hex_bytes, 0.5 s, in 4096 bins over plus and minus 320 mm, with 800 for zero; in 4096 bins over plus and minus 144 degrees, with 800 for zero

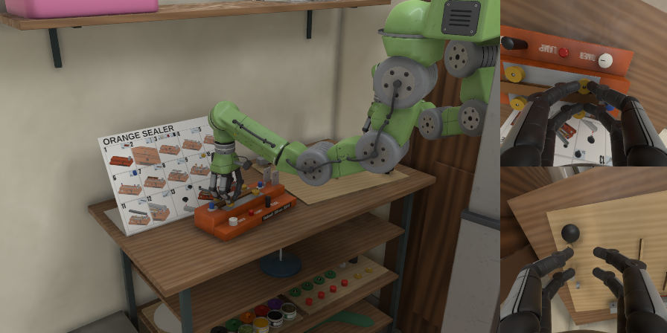R 469 581 1646, 0 100 0, -93 0 -36, 28, tips 18 -22 146, 18 22 146, -18 22 147, -18 -22 147. L -76 627 1273, 0 100 0, -58 0 -81, 8, tips 19 12 145, 18 -13 145, -18 -7 144, -18 7 143. Base. Camera 716, 0 38 92, 100 1 0

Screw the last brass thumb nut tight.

800800800800800800C718008008008008008008008008008008008008307AF8027FF803B86FFF8027F67FC80080C7F98008067FC8007FA7FE800800800
